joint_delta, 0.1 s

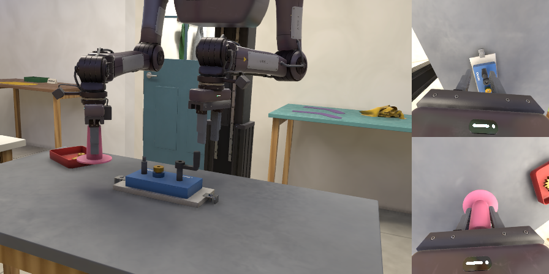R joints 7 0 -8 81 -20 -87 74, 478 -149 107, 1 0 -100, -72 -70 -1, 39. L joints -5 7 -22 105 31 -98 70, 401 152 164, 0 0 -100, 98 -21 0, 42. Torso joints 945. Base. Camera 1228 546 362, -88 -43 -21, -44 89 5

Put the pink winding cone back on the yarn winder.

R478487442551536466549490 L456492590521488512424500 B500500500
